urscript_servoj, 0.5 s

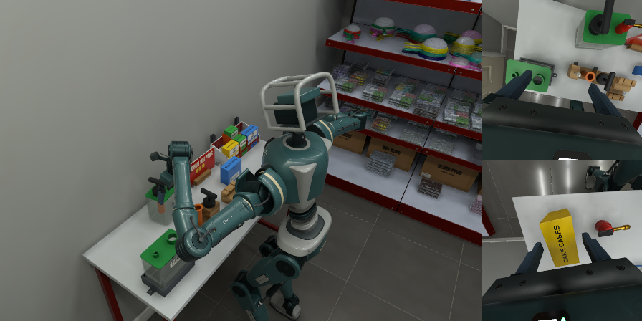R joints 103 113 -112 133 -101 86 11, 236 -428 97, 0 0 -100, -19 98 0, 76. L joints 153 87 -117 128 -75 106 -137, 324 361 323, 26 0 -97, 1 -100 0, 110. Torso joints 404. Base. Camera -382 1009 1170, 43 -67 -60, -83 -56 3
servoj([1.7958, 1.9675, -1.9551, 2.3286, -1.7560, 1.5020, 0.1978]) # right
rq_move(79) # right
servoj([2.6701, 1.5247, -2.0382, 2.2279, -1.3121, 1.8438, -2.3987]) # left
rq_move(0) # left
set_torso([0.404])
set_base([0.000, 0.000, 0.0000])

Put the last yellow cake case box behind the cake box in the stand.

servoj([1.8043, 1.9664, -1.9946, 2.3226, -1.7792, 1.4811, 0.1986]) # right
servoj([2.6720, 1.5221, -2.0365, 2.2252, -1.3089, 1.8458, -2.3986]) # left
set_torso([0.402])
